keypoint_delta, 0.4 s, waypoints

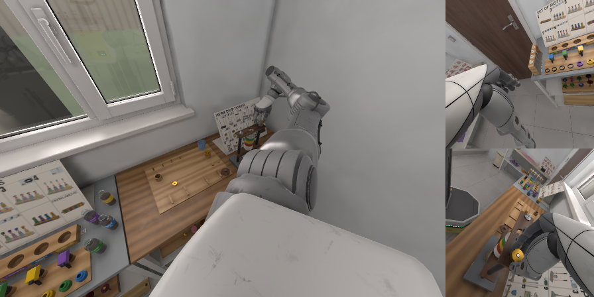R 224 495 731, -1 100 0, -85 0 -53, 22, tips 15 29 134, 26 66 136, 7 67 136, -11 44 71. L -571 401 -388, 0 100 0, 91 0 -41, 104, tips 9 10 133, 25 -112 135, 6 -113 135, -11 -113 131. Base. Head -66 44. Camera 773, 0 70 72, 100 0 0

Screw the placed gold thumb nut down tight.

R501500500491499476513500522t502514497i499495497m500496498r500500495 L500500499502500501502500501 B500500500
